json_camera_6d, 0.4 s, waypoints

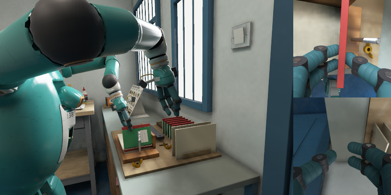R 87 42 540, 30 93 20, -31 -11 95, 15, tips 0 -17 145, 12 16 146, -12 15 146. L -79 141 775, 39 92 -1, 29 -13 -95, 3, tips 0 10 145, 12 -10 147, -12 -10 146. Base. Camera 392, -4 -99 -15
{"right": {"position": [0.087, 0.042, 0.540], "rotation": [-0.902, 0.350, -0.252, -0.306, -0.108, 0.946], "gripper": 0.015, "thumb": [0.000, -0.017, 0.145], "index": [0.012, 0.016, 0.146], "middle": [-0.012, 0.015, 0.146]}, "left": {"position": [-0.079, 0.141, 0.775], "rotation": [0.873, -0.368, 0.319, 0.290, -0.134, -0.948], "gripper": 0.003, "thumb": [0.000, 0.010, 0.145], "index": [0.012, -0.010, 0.147], "middle": [-0.012, -0.010, 0.146]}, "base": [0.000, 0.000, 0.000]}

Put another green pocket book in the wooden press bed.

{"right": {"position": [0.087, 0.043, 0.540], "rotation": [-0.902, 0.349, -0.252, -0.306, -0.108, 0.946], "gripper": 0.016, "thumb": [0.000, -0.017, 0.146], "index": [0.012, 0.016, 0.146], "middle": [-0.012, 0.016, 0.146]}, "left": {"position": [-0.079, 0.142, 0.775], "rotation": [0.875, -0.367, 0.316, 0.289, -0.127, -0.949], "gripper": 0.011, "thumb": [0.000, 0.015, 0.145], "index": [0.012, -0.015, 0.147], "middle": [-0.012, -0.014, 0.147]}, "base": [0.000, 0.000, 0.000]}
